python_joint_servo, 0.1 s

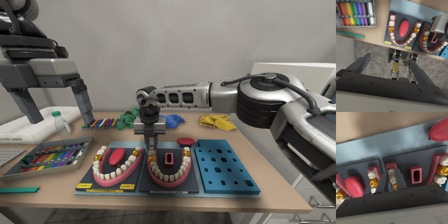R joints 107 -5 -110 62 -64 80 61, 481 71 73, 0 0 -100, 2 -100 0, 20. L joints 139 54 -103 106 -55 108 -126, 352 244 273, 0 0 -100, 0 -100 0, 110. Torso joints 228. Base. Camera 132 1 395, 90 1 -43, 1 -100 0
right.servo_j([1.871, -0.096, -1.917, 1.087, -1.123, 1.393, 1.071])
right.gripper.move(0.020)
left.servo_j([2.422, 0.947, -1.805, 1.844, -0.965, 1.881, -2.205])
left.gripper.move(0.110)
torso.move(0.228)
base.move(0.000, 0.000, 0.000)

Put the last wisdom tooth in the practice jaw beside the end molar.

right.servo_j([1.849, -0.097, -1.930, 1.093, -1.136, 1.371, 1.075])
right.gripper.move(0.000)
